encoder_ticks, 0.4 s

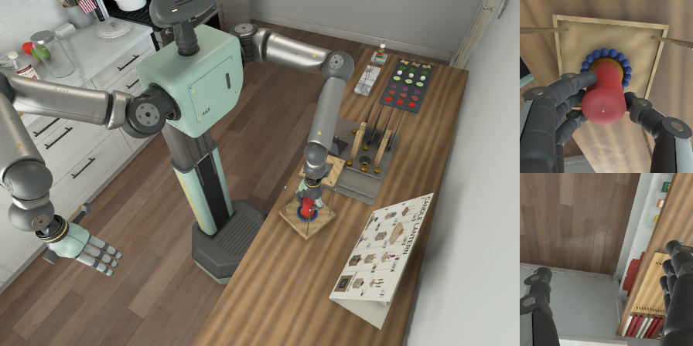R joints 40 139 -49 121 -72 31 67, 202 -594 423, 1 0 -100, 91 41 1, 126, tips 0 -75 145, 23 74 147, 0 74 147, -23 74 147. L joints 93 12 -126 93 -56 3 -22, 486 66 106, -3 1 -100, 98 -21 -3, 39, tips 0 27 144, 23 -20 146, 0 -30 147, -23 -19 146. Torso joints 923. Base. Camera 792 -538 1188, -41 45 -80, 78 62 -6
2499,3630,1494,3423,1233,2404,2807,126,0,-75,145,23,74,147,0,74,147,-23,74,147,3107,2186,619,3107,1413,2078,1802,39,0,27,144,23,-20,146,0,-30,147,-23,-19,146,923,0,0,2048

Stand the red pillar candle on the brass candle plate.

2499,3629,1495,3422,1233,2404,2808,126,0,-75,145,23,74,147,0,74,147,-23,74,147,3107,2185,619,3105,1414,2078,1802,45,0,31,144,23,-23,146,0,-34,147,-23,-23,146,923,0,0,2048
